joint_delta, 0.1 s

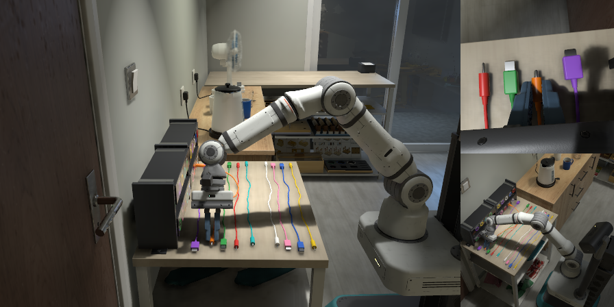R joints -9 37 82 34 60 -95, 670 202 20, 2 49 -87, 100 -5 -1, 11. Torso joints 275. Base. Camera 637 1154 624, -2 -93 -36, -100 2 -1

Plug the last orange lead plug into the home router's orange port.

R498465521497482562489
